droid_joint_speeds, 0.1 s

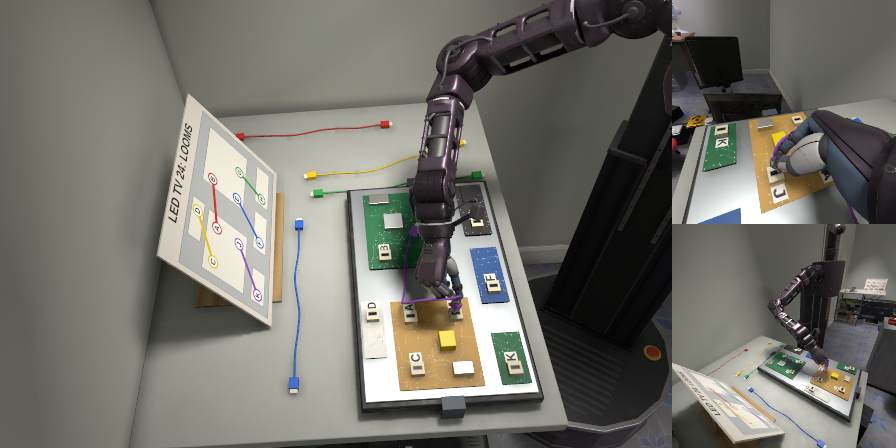R joints 10 57 -32 93 77 -31 21, 458 -247 113, -2 56 -83, 100 -4 -5, 0, tips 14 32 105, 16 43 106, 5 38 53, -9 36 47, -18 35 43. Torso joints 827. Base. Camera 1019 -71 1040, -50 -38 -78, -55 83 -6

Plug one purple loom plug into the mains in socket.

[0.37, -0.20, 0.00, -0.56, 0.97, -0.77, -1.48, 1.00, 0.000, 0.000, 0.000, 0.000, 0.000, 0.000, 0.000, 0.000, 0.000, 0.000, 0.000, 0.000, 0.000, 0.000, 0.000, 0.000, 0.000, 0.000, 0.00]
